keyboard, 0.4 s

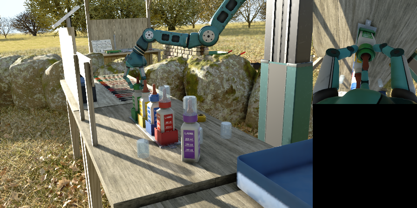R -103 278 1394, -1 100 0, 100 1 7, 43, tips 0 -28 152, 27 16 152, -26 15 152. Base. Camera 1250, -1 26 97, 100 5 0

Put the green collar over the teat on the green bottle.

> r1 i1 q8 l5 z8 thumb 0 -8 1 index 6 4 1 middle -7 4 1
